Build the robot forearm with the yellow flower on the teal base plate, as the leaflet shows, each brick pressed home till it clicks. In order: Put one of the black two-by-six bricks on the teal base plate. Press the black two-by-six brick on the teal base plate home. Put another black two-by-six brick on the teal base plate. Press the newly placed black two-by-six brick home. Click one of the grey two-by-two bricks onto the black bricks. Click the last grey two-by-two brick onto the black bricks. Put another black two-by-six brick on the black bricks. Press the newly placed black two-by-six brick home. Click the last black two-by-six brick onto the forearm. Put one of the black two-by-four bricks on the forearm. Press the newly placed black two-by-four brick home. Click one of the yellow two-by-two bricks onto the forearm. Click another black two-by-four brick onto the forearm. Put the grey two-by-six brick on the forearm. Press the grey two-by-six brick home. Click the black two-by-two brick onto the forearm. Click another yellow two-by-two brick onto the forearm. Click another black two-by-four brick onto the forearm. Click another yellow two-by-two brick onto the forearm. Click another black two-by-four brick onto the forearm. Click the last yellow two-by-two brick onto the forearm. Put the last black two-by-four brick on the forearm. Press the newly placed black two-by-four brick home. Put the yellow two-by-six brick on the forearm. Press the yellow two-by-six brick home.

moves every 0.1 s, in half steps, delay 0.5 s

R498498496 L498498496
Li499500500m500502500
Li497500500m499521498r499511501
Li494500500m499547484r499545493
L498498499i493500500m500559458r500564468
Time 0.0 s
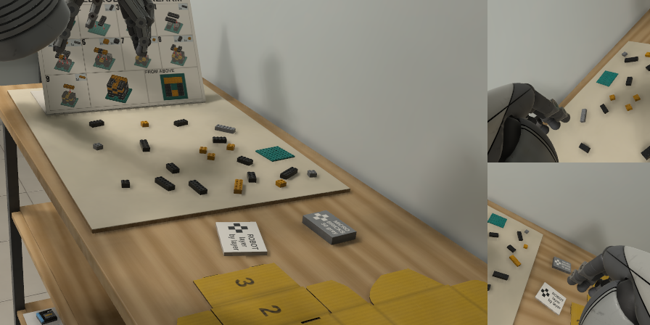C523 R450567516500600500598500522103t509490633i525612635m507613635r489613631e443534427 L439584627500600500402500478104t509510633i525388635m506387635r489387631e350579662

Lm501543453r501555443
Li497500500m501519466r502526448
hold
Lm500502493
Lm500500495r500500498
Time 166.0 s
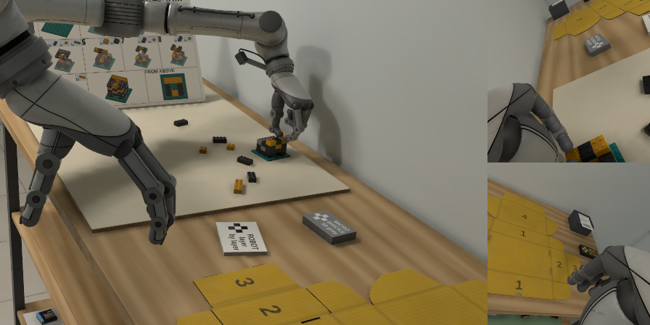C523 R472579399500600500600500499103t509490633i525612635m507613635r489613631e375530351 L534637611494599490435504576003t517463622i519437622m507451568r489454560e439578628

Lt500501499i499500499
Lt499502499i498500499
L497500500t500502500i499499500
Lt500502500i500498500
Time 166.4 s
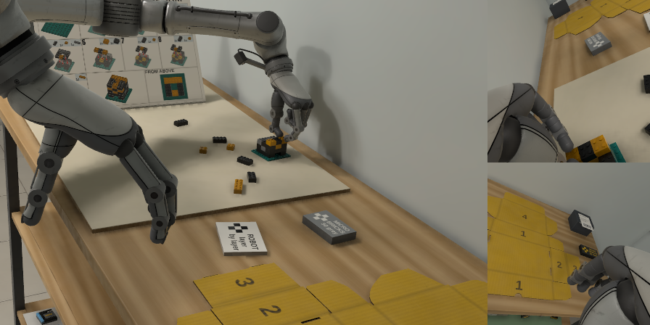C523 R472579399500600500600500499103t509490633i525612635m507613635r489613631e374530351 L534637611494599489434504575002t517463622i519437623m507451568r489454560e437578630

Lt499504500i499496500
Li499496500
Li499497500m500501502r500501502
Lm500501506r500502505
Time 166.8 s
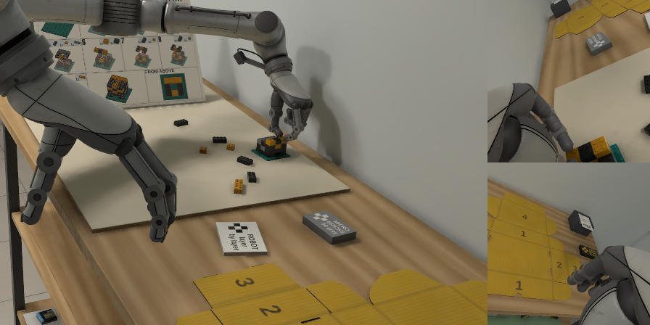C523 R472579399500600500600500499103t509490633i525612635m507613635r489613631e374530351 L534637611494599489434504575003t517463622i519437623m507451568r489454560e436578630

L497494500i500499501m500502508r500501506
L497486500m500501508r500501506
L499476499m500500506r500501506
L499468499
L497466500m500500502r500501503
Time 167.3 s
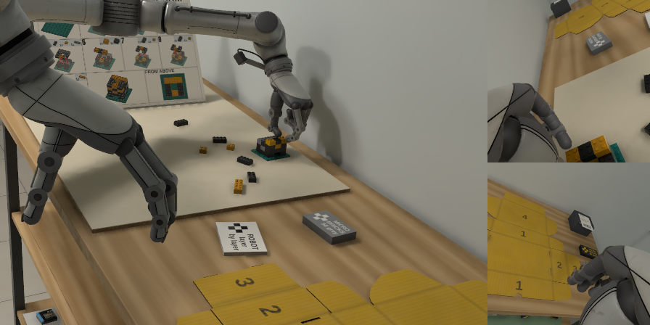C523 R472579399500600500600500499103t509490633i525612635m507613635r489613631e374530351 L534637611494599489434504575009t517467622i518432623m507451568r489454560e436578630

L497476500
Lt500500501r500500501
hold
hold
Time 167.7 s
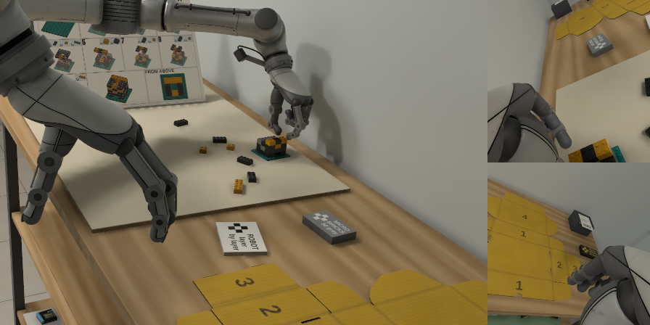C523 R472579399500600500600500499103t509490633i525612635m507613635r489613631e374530351 L534634611494599489434504575009t517468622i518431624m507453578r489456568e436576631

L482494505t500501500i500498500
L463492512501504499500t500502500
L441492521503514497500m500500501
L424494524503526497500t500502500e455486535
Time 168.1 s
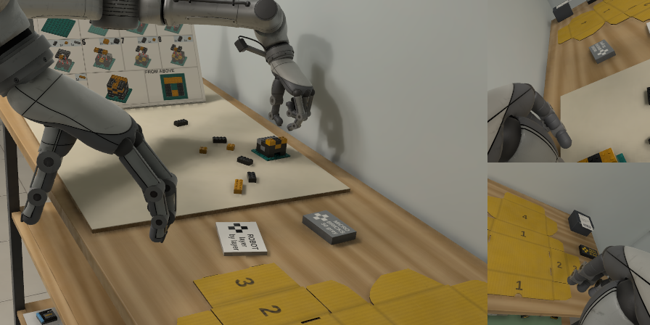C523 R472579399500600500600500499103t509490633i525612635m507613635r489613631e374530351 L534630611494599489434504575009t517468622i518431624m507453580r489457571e436574631

L411500529504540496500i499499500
L406506531507550493500
L410512530504548493500
L420516526503542494500
